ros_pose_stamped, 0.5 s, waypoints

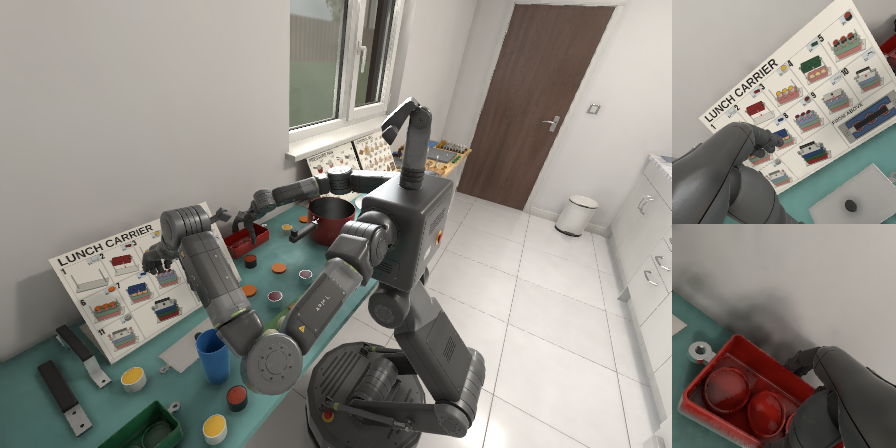R 619 81 45, 0 0 -100, 100 1 0, 84, tips 15 -3 125, 24 96 125, 6 96 125, -10 40 62, -21 39 56. L 380 490 242, 0 0 -100, -100 0 0, 96, tips 15 12 123, 21 -106 124, 4 -106 125, -13 -107 122, -28 -104 102. Base. Camera -218 780 764, 44 -74 -51, -83 -55 9
right_pose: {position: {x: 0.6191, y: 0.0809, z: 0.0453}, orientation: {x: 0.704, y: 0.710, z: 0.002, w: 0.000}}
right_gripper: {position: 0.0838}
right_thumb: {thumb_x: 0.0148, thumb_y: -0.0026, thumb_z: 0.1246}
right_index: {index_x: 0.0238, index_y: 0.0962, index_z: 0.1253}
right_middle: {middle_x: 0.0061, middle_y: 0.0963, middle_z: 0.1252}
right_ring: {ring_x: -0.0100, ring_y: 0.0397, ring_z: 0.0621}
right_little: {little_x: -0.0208, little_y: 0.0393, little_z: 0.0560}
left_pose: {position: {x: 0.3804, y: 0.4901, z: 0.2418}, orientation: {x: 0.707, y: -0.708, z: 0.001, w: 0.001}}
left_gripper: {position: 0.0960}
left_thumb: {thumb_x: 0.0150, thumb_y: 0.0120, thumb_z: 0.1231}
left_index: {index_x: 0.0211, index_y: -0.1057, index_z: 0.1242}
left_middle: {middle_x: 0.0040, middle_y: -0.1062, middle_z: 0.1253}
left_ring: {ring_x: -0.0125, ring_y: -0.1069, ring_z: 0.1215}
left_little: {little_x: -0.0281, little_y: -0.1044, little_z: 0.1022}
base: {forward: 0.0000, left: 0.0000, turn_left: 0.000}

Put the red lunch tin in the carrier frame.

right_pose: {position: {x: 0.6104, y: 0.0812, z: 0.0789}, orientation: {x: 0.704, y: 0.710, z: 0.001, w: 0.000}}
right_gripper: {position: 0.0689}
right_thumb: {thumb_x: 0.0172, thumb_y: 0.0429, thumb_z: 0.1202}
right_index: {index_x: 0.0221, index_y: 0.0709, index_z: 0.1254}
right_middle: {middle_x: 0.0060, middle_y: 0.0726, middle_z: 0.1223}
right_ring: {ring_x: -0.0099, ring_y: 0.0401, ring_z: 0.0579}
right_little: {little_x: -0.0208, little_y: 0.0393, little_z: 0.0526}
left_pose: {position: {x: 0.3804, y: 0.4902, z: 0.2417}, orientation: {x: 0.707, y: -0.708, z: 0.001, w: 0.001}}
base: {forward: -0.0002, left: 0.0000, turn_left: 0.000}
